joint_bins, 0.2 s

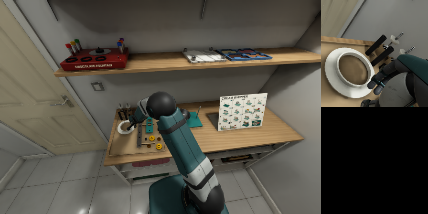R joints -30 42 104 -6 0, 580 312 77, 4 2 -100, 87 50 4, 22, tips 15 29 124, 21 65 125, 4 65 125. Torso joints 704. Base. Head -7 44. Camera 22 163 800, 72 -9 -69, -13 -99 0

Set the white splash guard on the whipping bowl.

120 138 108 144 128 57 128 128 128 128 128 128 128 128 128 128 128 128 128 128 128
